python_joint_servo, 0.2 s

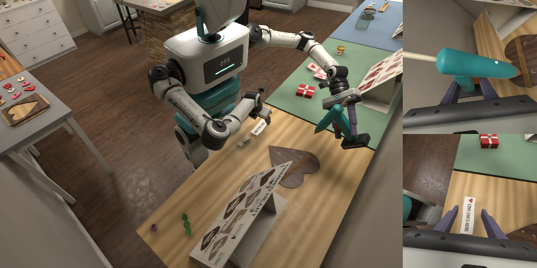R joints 78 1 -107 110 -116 49 16, 235 178 73, -9 49 -87, 98 18 0, 70. L joints 47 65 -52 104 -94 32 -72, 598 220 227, 66 -57 -48, -66 -15 -73, 48. Torso joints 391. Base. Camera 731 -514 912, -56 35 -75, 61 79 -9
right.servo_j([1.355, 0.015, -1.869, 1.916, -2.027, 0.861, 0.281])
right.gripper.move(0.070)
left.servo_j([0.824, 1.135, -0.907, 1.820, -1.635, 0.554, -1.249])
left.gripper.move(0.048)
torso.move(0.391)
base.move(0.000, 0.000, 0.000)

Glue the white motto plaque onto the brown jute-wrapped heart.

right.servo_j([1.344, 0.011, -1.875, 1.906, -2.033, 0.857, 0.276])
left.servo_j([0.824, 1.137, -0.906, 1.822, -1.635, 0.554, -1.249])
left.gripper.move(0.047)
